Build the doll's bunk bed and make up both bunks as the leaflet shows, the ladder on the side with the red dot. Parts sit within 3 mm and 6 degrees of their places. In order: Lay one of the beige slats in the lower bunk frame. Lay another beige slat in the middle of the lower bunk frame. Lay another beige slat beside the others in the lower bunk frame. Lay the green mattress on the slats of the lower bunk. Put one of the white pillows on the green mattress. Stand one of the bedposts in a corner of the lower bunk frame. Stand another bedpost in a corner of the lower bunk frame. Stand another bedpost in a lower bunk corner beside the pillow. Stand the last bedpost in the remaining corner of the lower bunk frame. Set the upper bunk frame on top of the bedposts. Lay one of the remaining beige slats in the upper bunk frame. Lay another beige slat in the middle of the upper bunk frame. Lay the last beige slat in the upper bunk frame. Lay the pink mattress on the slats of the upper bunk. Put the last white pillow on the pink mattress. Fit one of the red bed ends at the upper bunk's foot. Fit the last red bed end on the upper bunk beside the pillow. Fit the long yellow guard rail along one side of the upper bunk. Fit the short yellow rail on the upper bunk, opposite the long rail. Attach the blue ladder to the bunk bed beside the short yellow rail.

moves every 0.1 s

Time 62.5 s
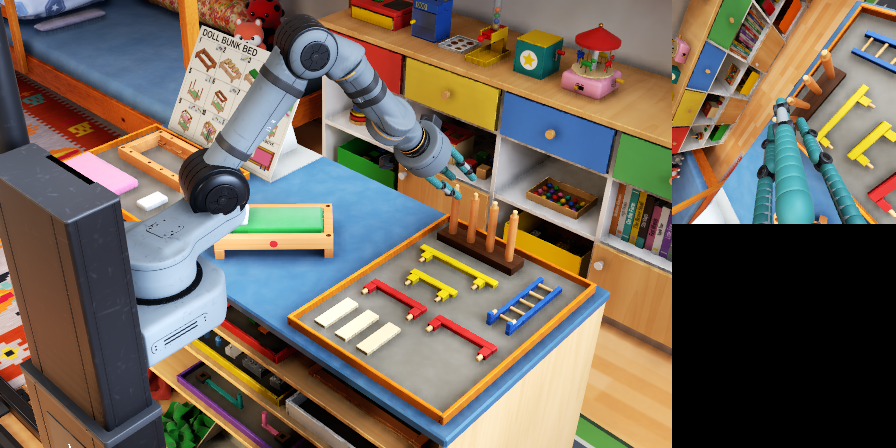C534 R566730635555570547559507420041e486636588

R547489469506491487500
R544492465506491487500
R540498464506492488500
R531516469505493490500
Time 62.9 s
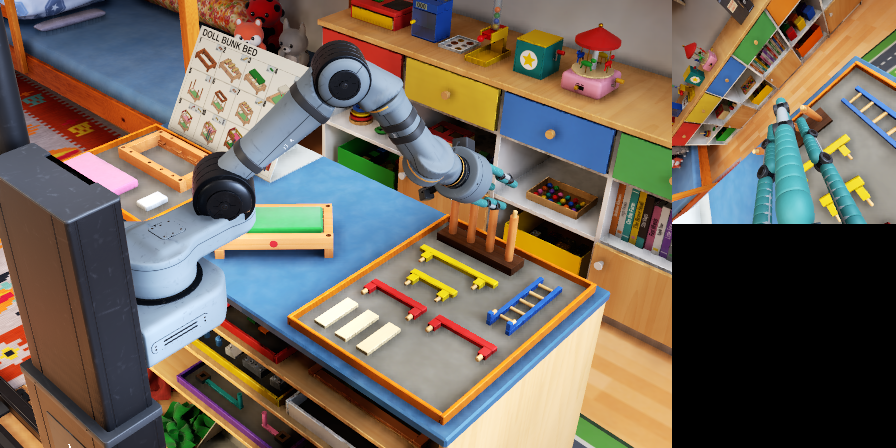C534 R585728621559555559570502429041e500642574

R522532477504495492500
R511536489
R503530497
R499518501500500499500
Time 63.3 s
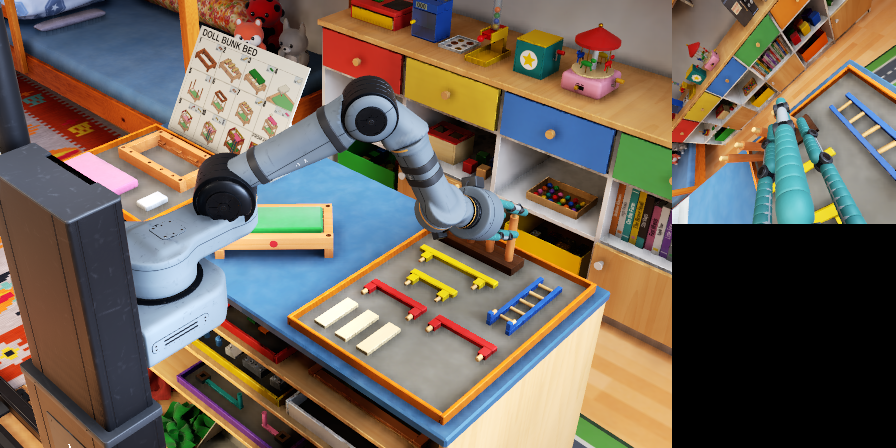C534 R589742616559550563573500431041e512655569

R499508501
hold
hold
hold
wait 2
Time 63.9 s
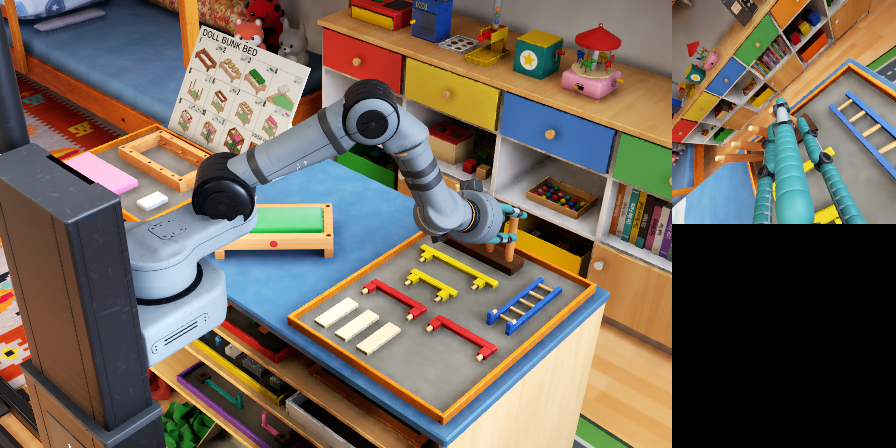C534 R589743616560550563573500431041e513656569

R503507505500500501500
R507514509
R509516511
R509514510
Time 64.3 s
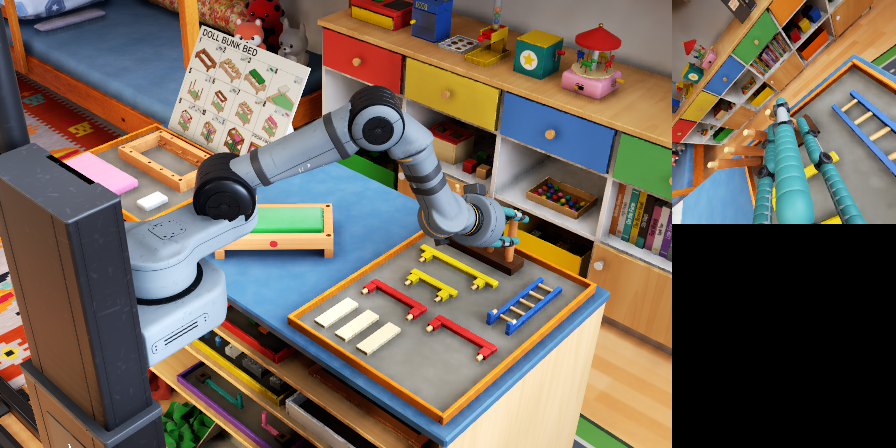C534 R591748619559550563573501431041e515661571

R506510507
R504507504
R502503502
hold
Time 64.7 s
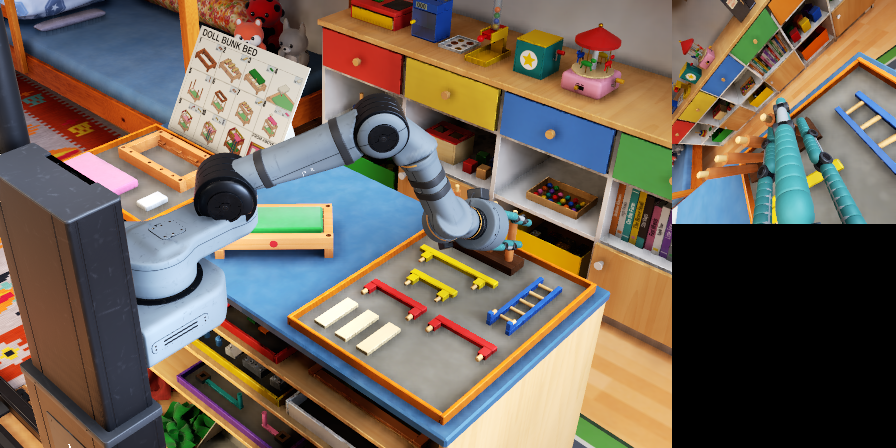C534 R593751622559550563573500431041e517665572

hold
R500500500500500500476
hold
hold
